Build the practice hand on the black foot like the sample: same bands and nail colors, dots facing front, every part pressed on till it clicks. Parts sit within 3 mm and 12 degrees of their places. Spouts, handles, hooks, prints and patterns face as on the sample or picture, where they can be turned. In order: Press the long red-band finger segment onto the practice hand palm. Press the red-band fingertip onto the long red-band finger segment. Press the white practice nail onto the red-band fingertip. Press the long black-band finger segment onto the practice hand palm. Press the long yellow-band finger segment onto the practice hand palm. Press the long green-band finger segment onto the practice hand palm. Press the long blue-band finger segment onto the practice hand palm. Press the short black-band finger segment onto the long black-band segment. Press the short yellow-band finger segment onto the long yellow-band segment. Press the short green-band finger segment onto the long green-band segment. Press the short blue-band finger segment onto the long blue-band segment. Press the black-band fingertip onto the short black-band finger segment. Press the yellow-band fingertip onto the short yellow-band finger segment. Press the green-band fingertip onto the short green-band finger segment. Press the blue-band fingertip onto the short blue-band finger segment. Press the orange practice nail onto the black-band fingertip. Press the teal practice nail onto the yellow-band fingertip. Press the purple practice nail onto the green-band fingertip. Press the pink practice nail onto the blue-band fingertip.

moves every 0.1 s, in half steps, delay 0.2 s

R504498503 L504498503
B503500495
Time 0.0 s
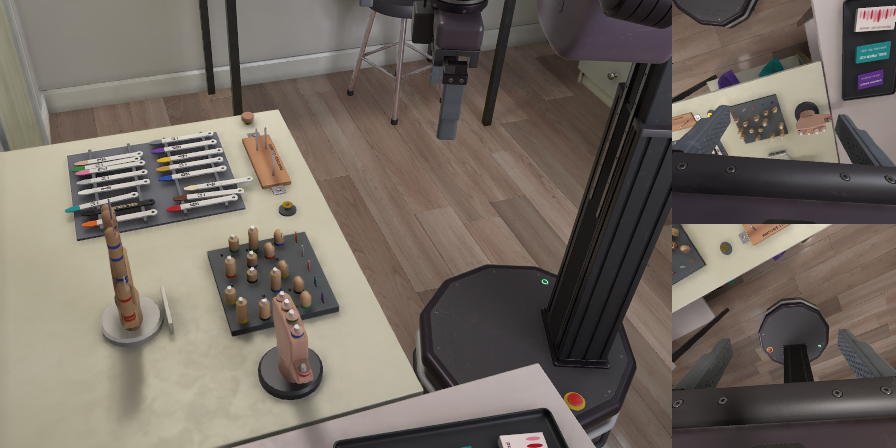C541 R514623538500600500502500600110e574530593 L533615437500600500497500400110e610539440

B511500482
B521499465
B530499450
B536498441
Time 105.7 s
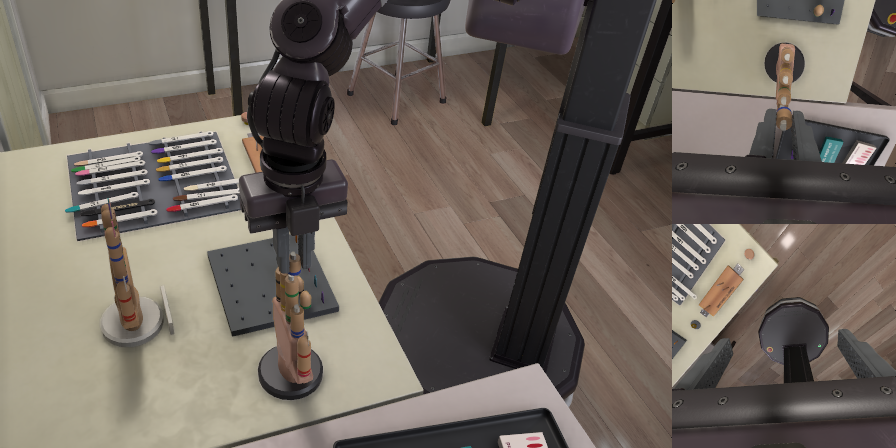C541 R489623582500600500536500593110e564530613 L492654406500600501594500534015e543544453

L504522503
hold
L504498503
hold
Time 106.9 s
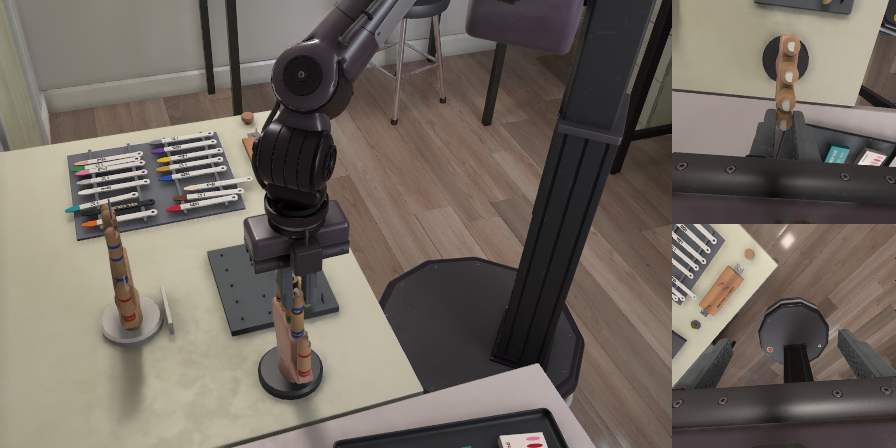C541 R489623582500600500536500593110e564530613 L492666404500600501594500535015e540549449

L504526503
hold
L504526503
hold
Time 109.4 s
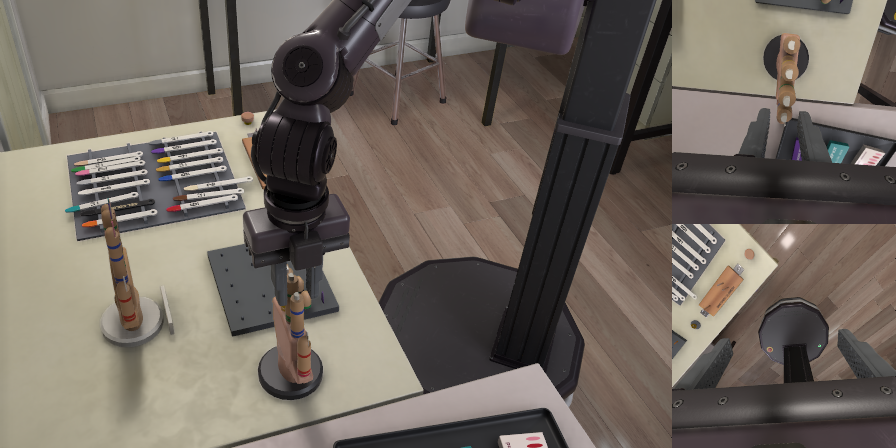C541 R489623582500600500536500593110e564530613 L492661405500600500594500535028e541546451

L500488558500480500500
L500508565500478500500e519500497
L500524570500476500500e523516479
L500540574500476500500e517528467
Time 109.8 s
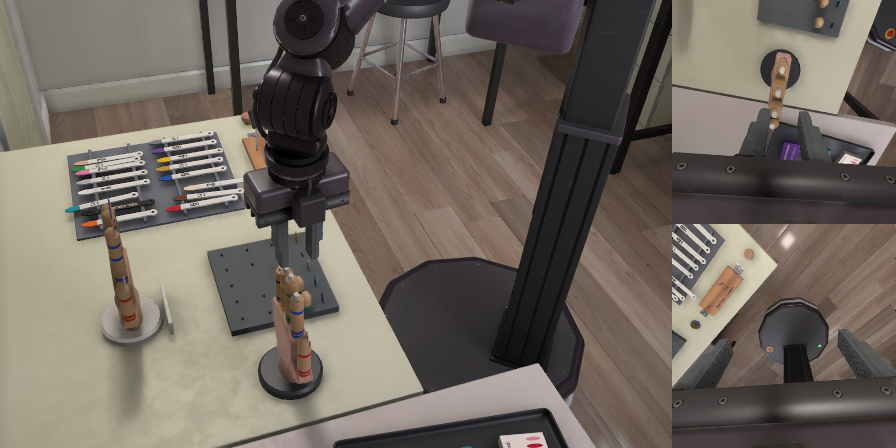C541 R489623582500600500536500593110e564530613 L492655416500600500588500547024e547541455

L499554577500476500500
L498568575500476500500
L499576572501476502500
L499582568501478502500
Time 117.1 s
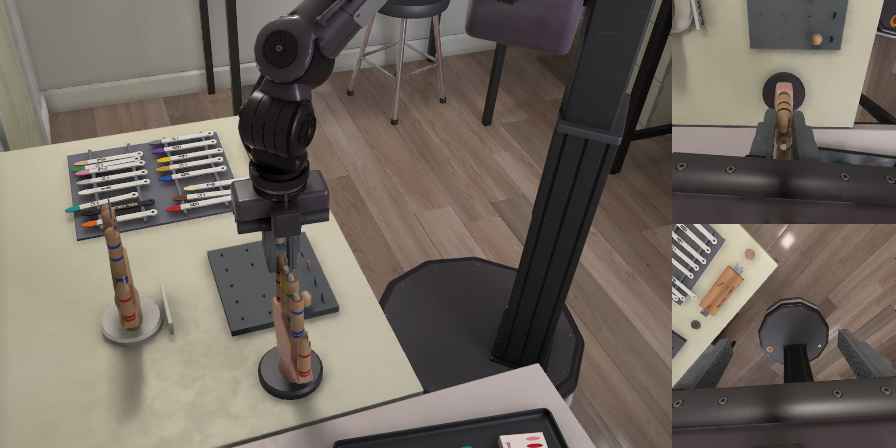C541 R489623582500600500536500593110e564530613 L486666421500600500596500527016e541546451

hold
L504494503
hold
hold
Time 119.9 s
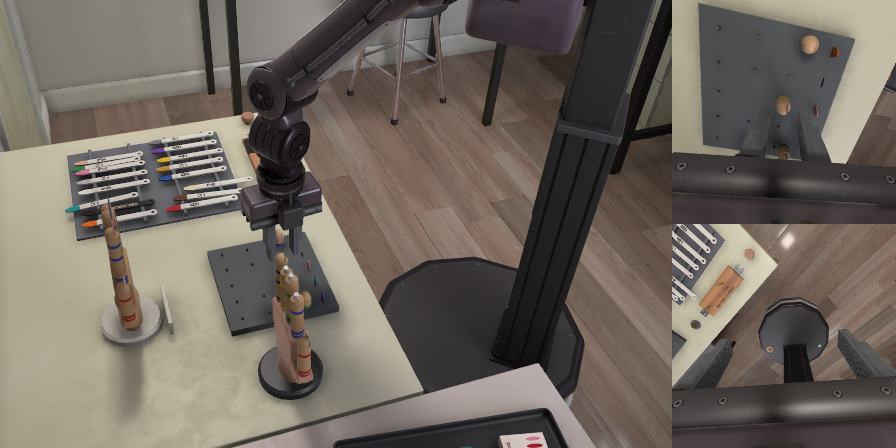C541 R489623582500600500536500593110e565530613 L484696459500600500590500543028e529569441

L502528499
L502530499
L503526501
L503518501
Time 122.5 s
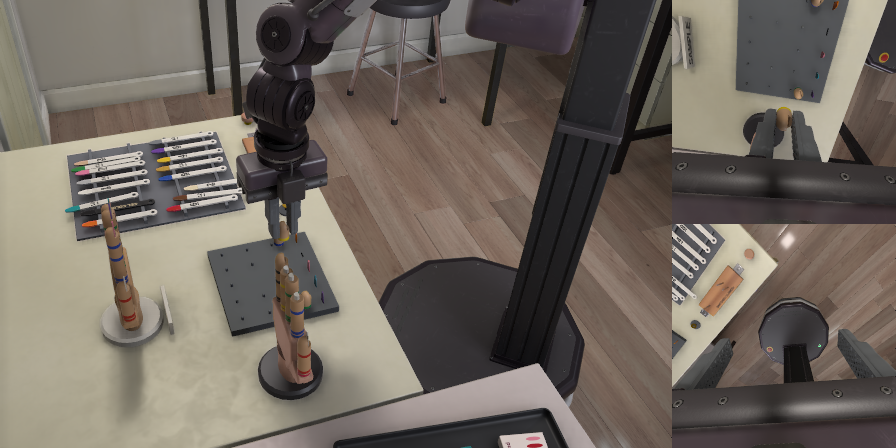C541 R489623582500600500536500593110e564530613 L486667440499600501592500539016e545545451

L510452441500504500500
L509468444
L508484449500502500500
L508496453498504501500
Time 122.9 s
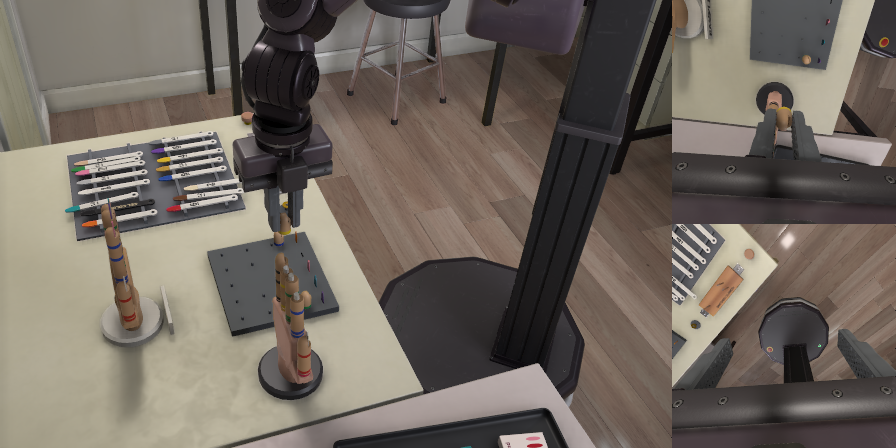C541 R489623582500600500536500593110e564530613 L487654426500600501593500537016e549543452

L508506462
L506508472
L504506487
L503500496
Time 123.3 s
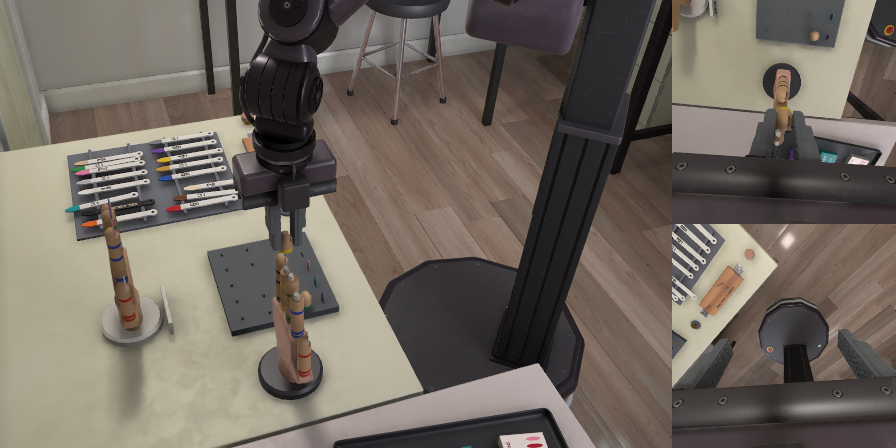C541 R489623582500600500536500593110e564530613 L488654417500600500594500535016e547544451

hold
hold
hold
L503508501
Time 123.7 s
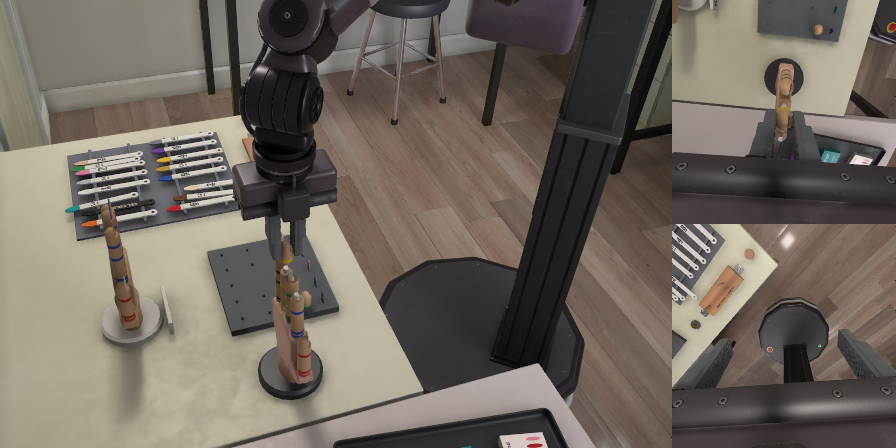C541 R489623582500600500536500593110e564530613 L488655415500600500594500535016e547545451

L503518501
L503520501
L504518503
L504516503
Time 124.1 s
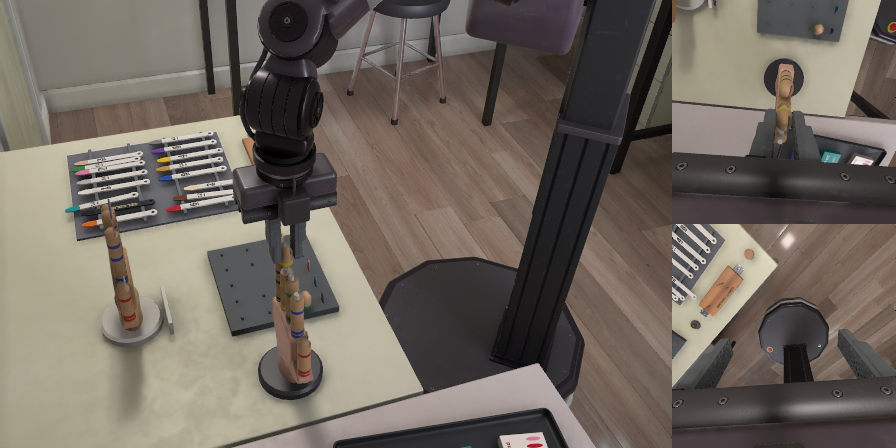C541 R489623582500600500536500593110e564530613 L488657415500600500594500535016e546546450

L504520503
L504528503
L503532501
L504532503
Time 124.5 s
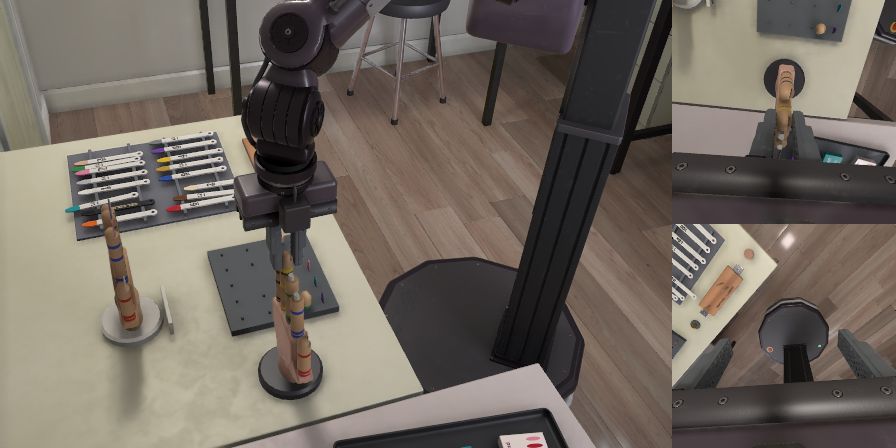C541 R490623583500600500536500593110e564530613 L488659415499600499594501535016e546547449

hold
hold
hold
L504508503
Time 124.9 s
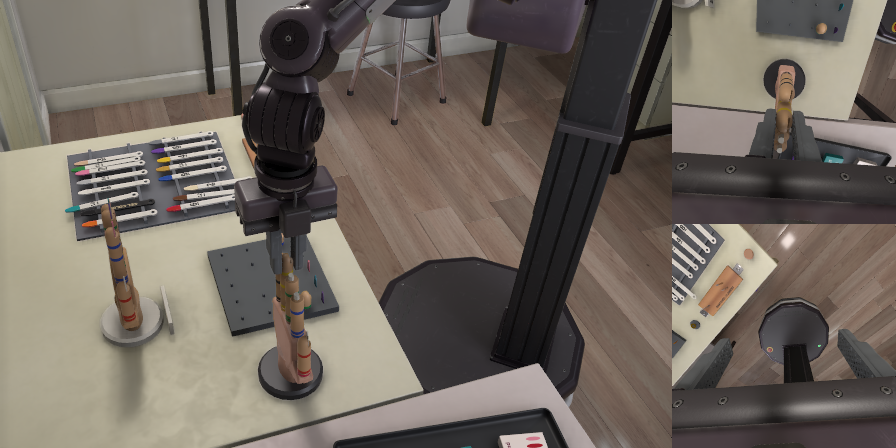C541 R490623583500600500536500593110e564530612 L488661415499600499594501535016e545548448

L504498503
L504494503
L504494503
hold
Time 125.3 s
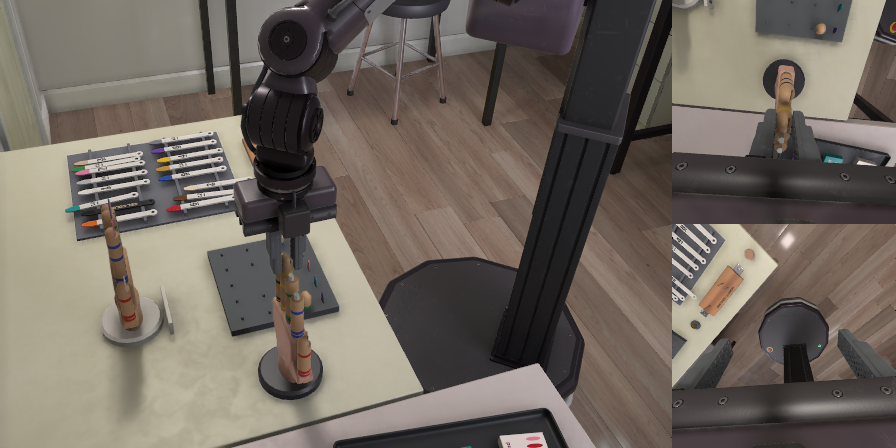C541 R489623582500600500536500593110e564530612 L488661415500600500594500535016e546547449

hold
L504494503500502500512
hold
hold
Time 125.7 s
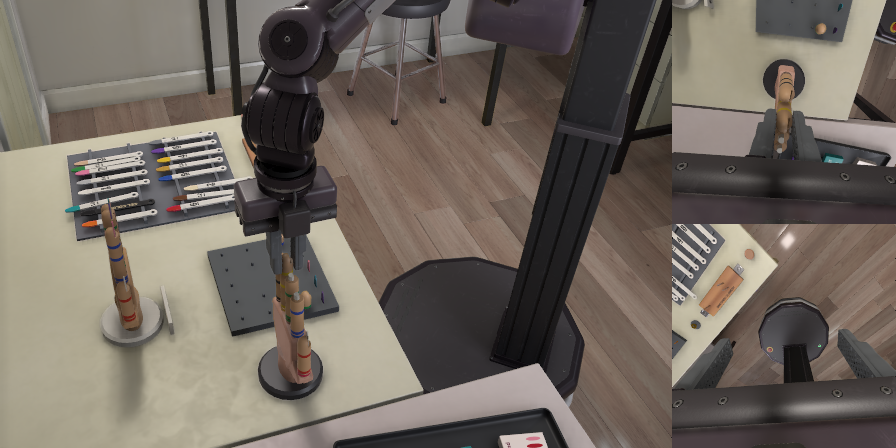C541 R489623582500600500536500593110e565530613 L488661415499600500594501535016e546547449

hold
hold
hold
hold
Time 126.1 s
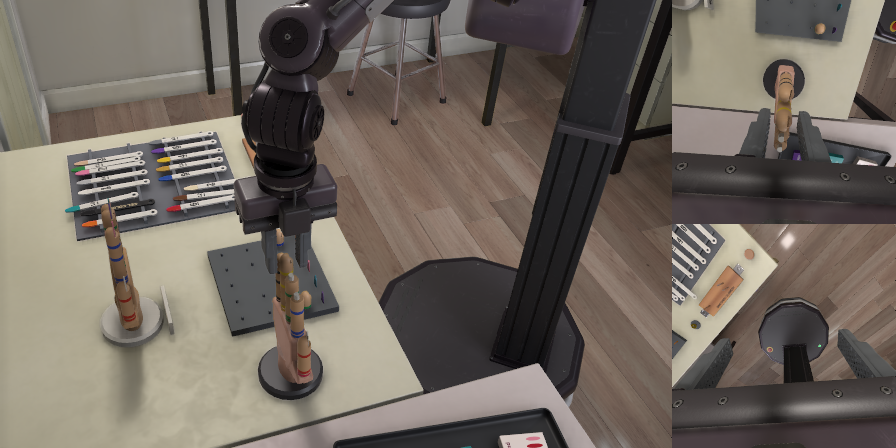C541 R489623582500600500536500593110e565530613 L488660416499600500594501534028e546547449

hold
hold
hold
L503474501
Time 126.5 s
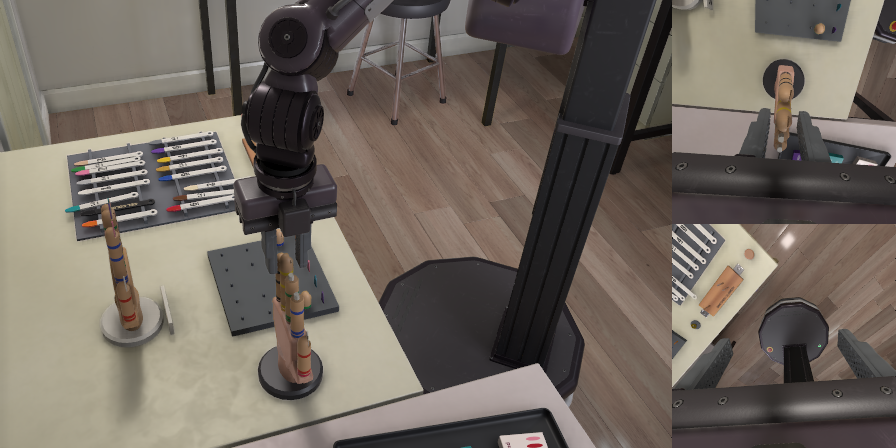C541 R489623582500600500536500593110e564530613 L488660415500600500594500534028e546547449

L503454505500496500496
L506454521500484500500
L510468542500470500500e528492502
L512490559500456500500e540512482
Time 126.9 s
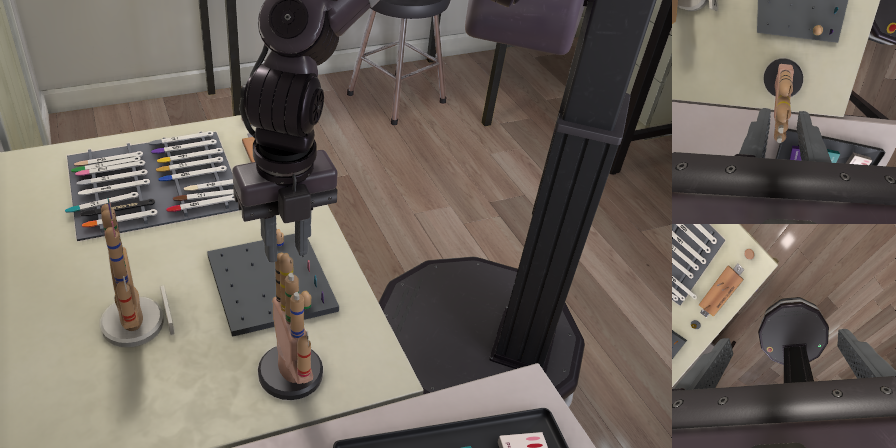C541 R489623582500600500536500593110e564530613 L489653417500600500592500539028e549543452

L516514571500448500500e536526473
L516538575500446500500
L515558573500448500500
L514574562502454499500
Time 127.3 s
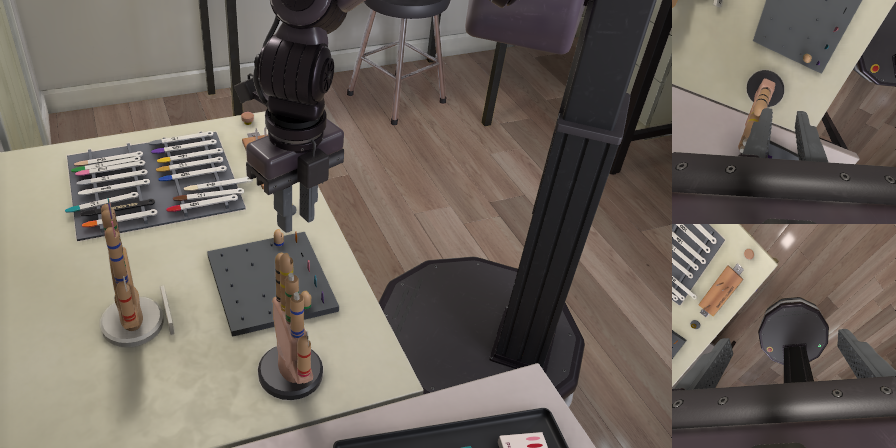C541 R489623582500600500536500593110e564530613 L491654430499600500575501567024e556546449

L510584551502462499500
L506590529500478500500
L505592511e452542480
L504588500
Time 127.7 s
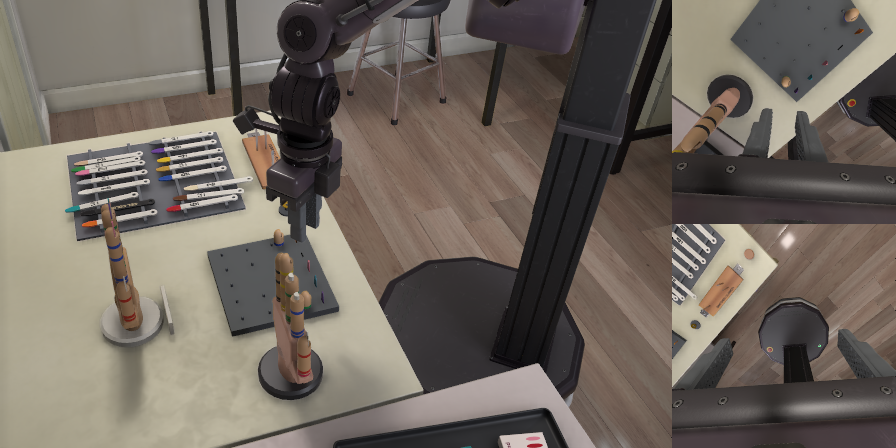C541 R489623582500600500536500593110e564530613 L493674443500600500549500587024e552557441

L504582500
L503568501
L503550501
L503526501
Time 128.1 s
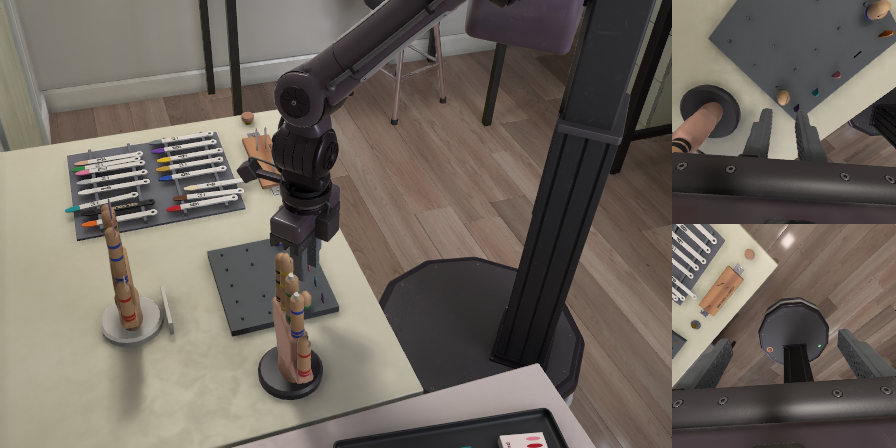C541 R489623582500600500536500593110e564530613 L493693443500600500549500587024e543566437

hold
L503498501
hold
L503500501
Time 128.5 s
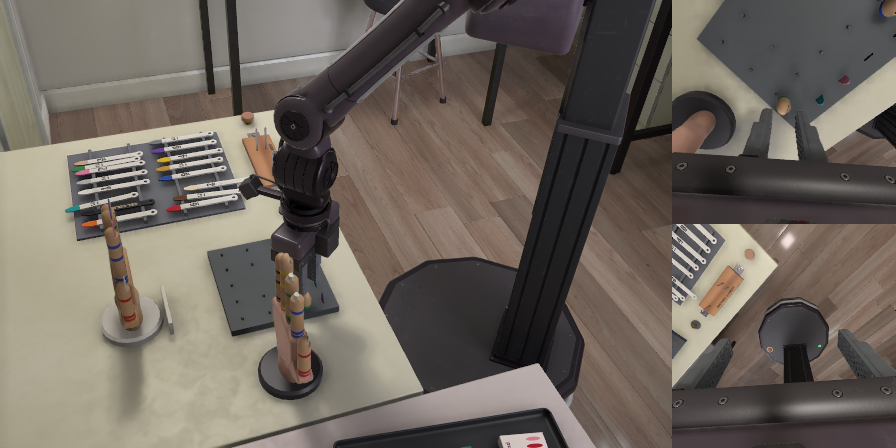C541 R489623582500600500536500593110e564530613 L494697443500600500549500587024e541568437

L503508501
L503518501
L502526499
L503530501
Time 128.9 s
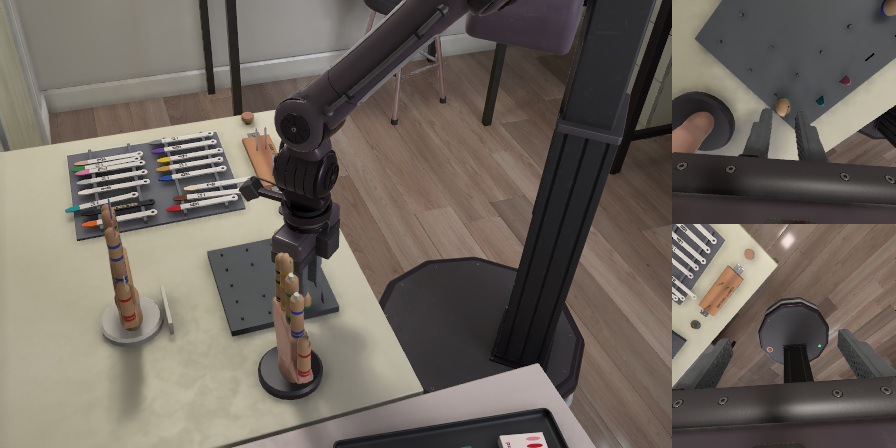C541 R489623582500600500536500593110e564530613 L494699443500600500549500587024e540570436

L503526501
L503518501
L503508501
hold
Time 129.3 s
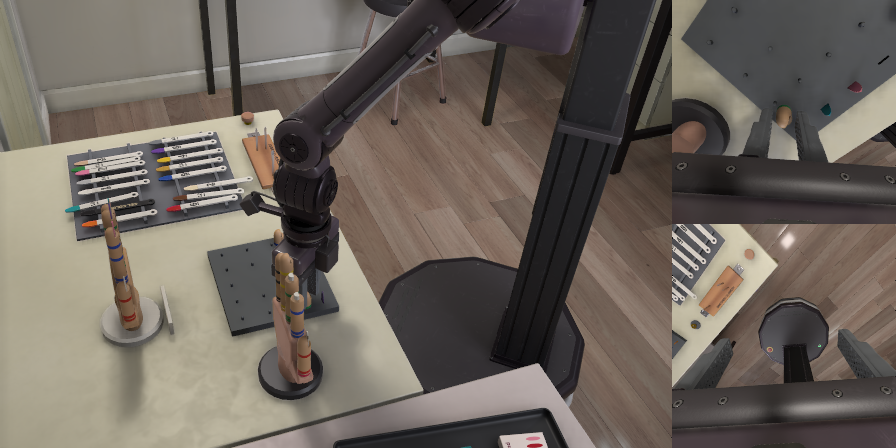C541 R489623582500600500536500593110e564530613 L494705442500600500549500587024e538574436

hold
L501496502500500500476
hold
L503498501
hold
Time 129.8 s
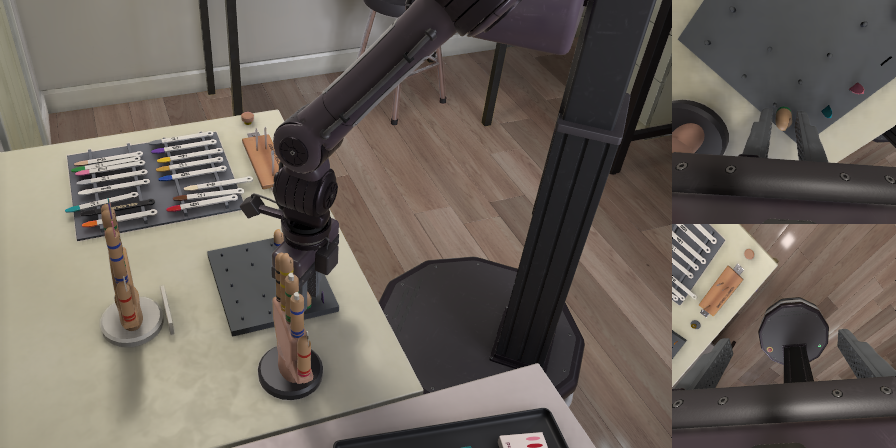C541 R489623582500600500536500593110e564530613 L493705443500600500549500587024e538574436

hold
hold
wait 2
L503476501
L503452501
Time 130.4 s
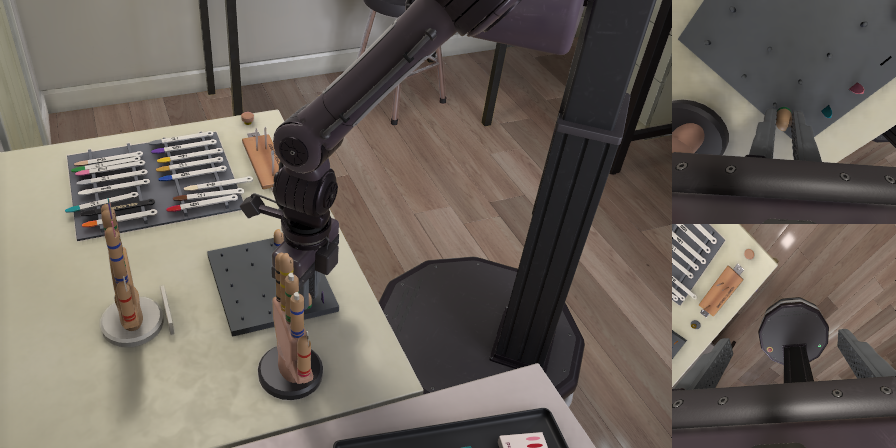C541 R489623582500600500536500593110e564530613 L494705443500600500549500587016e538574436

L503434501
L503420501
L500408491500504500500e539452514
L501404479500510500500e541450519
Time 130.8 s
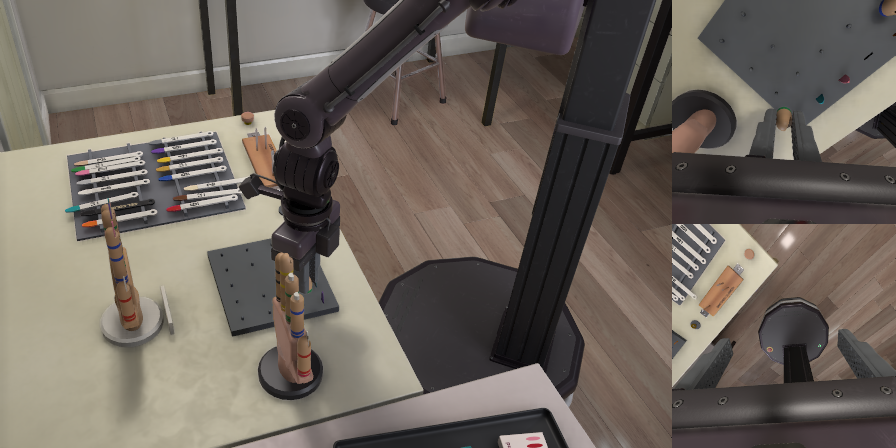C541 R489623582500600500536500593110e564530613 L494691442500600500549500587016e543564438

L499400467500514500500
L498398461500516500500
L497402454500516500500
L498408452500518500500
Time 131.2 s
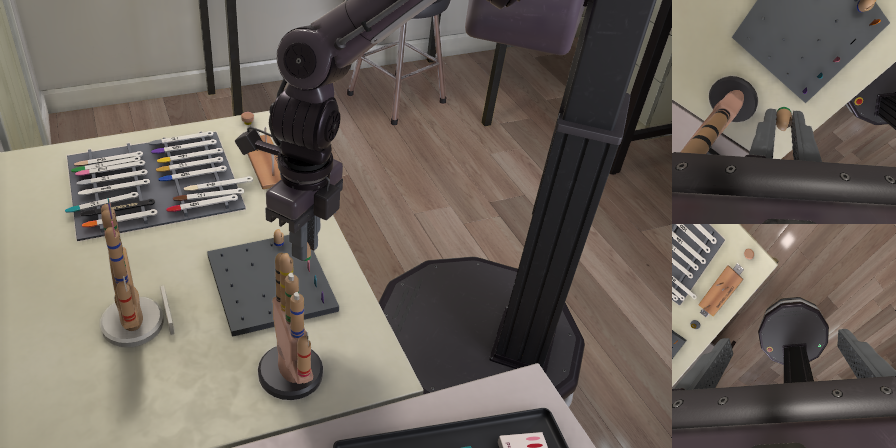C541 R489623582500600500536500593110e564530613 L493670436500600500557500582016e553552444

L499418449500520500500
L496430448500522500500e506490508
L498448447500520500500e496500497
L499464449500520500500e485498501
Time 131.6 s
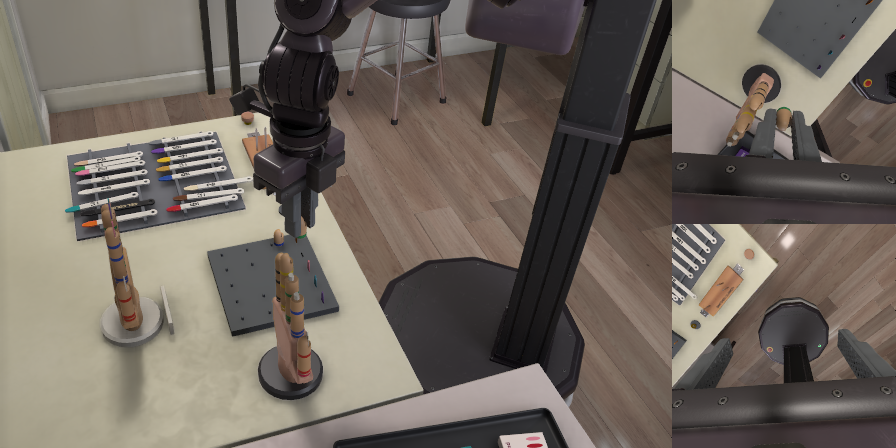C541 R489623582500600500536500593110e564530613 L492651424500600500569500572016e557546449

L499484453500518500500e477500503
L500502460500516500500e474506498
L501520466500514500500
L501532475498510501500
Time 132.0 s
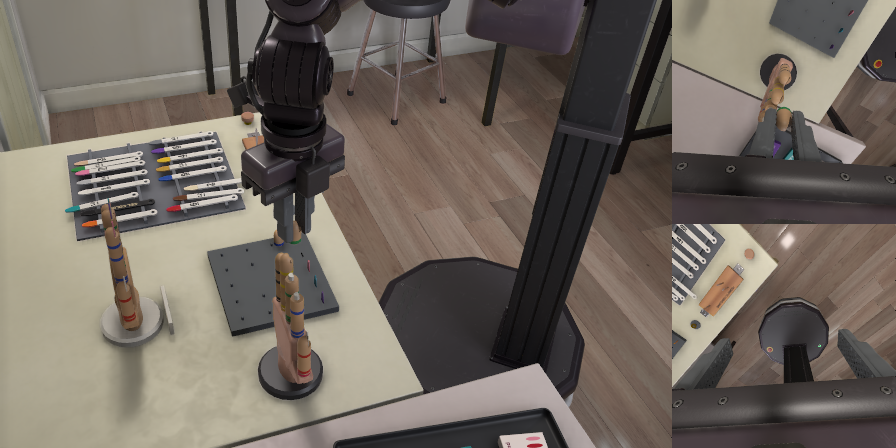C541 R489623582500600500536500593110e564530613 L491647414500600501579500562016e553546449

L502524486
L503508496500502500500
hold
hold
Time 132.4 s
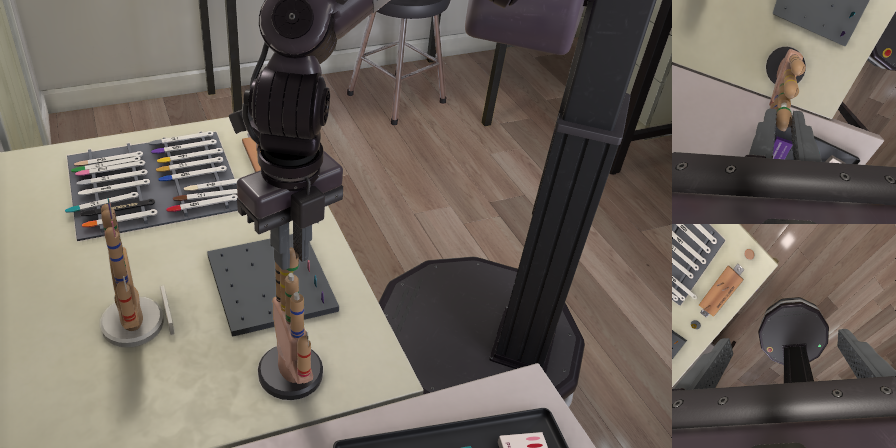C541 R489623582500600500536500593110e564530613 L490653410500600500582500558016e551548447

hold
hold
L503508501
L502518504
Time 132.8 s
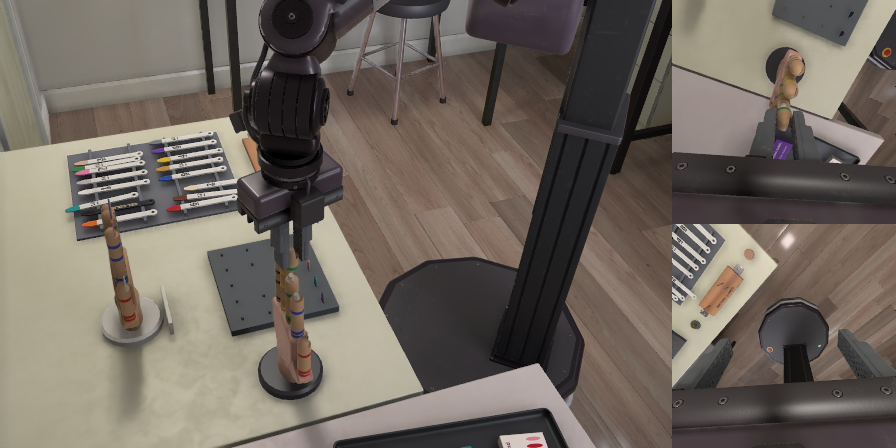C541 R489623582500600500536500593110e564530613 L490652410500600500582500558016e550548447

L502518504
L503516501
L503518501
L504520503
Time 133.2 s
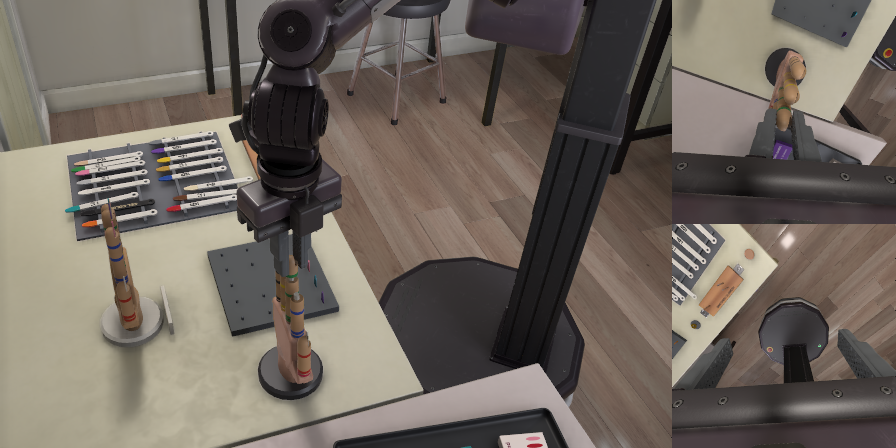C541 R489623582500600500536500593110e564530613 L490656410500600500582500558016e550550446

L504528503
L503530501
L504526503
hold
